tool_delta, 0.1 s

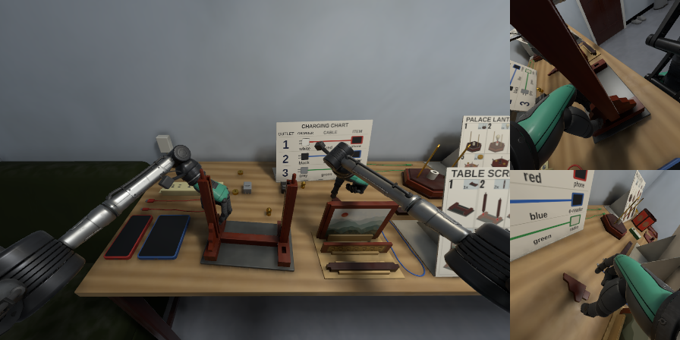R 327 459 493, 1 100 4, 94 -2 35, 47, tips 15 4 124, 15 89 126, 6 43 74, -10 40 66, -21 39 60. L -118 458 371, -2 98 -20, -99 1 11, 7, tips 15 -35 124, 24 -57 125, 7 -56 126, -10 -42 56, -22 -42 51. Base. Head 0 30. Camera 1334, 0 59 81, 100 0 0

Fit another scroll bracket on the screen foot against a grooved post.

R500500500t500500500i500500500m500500500r500500500l500500500 L499500505500500500493t501483494i498508497m499510496r500500500l500500500
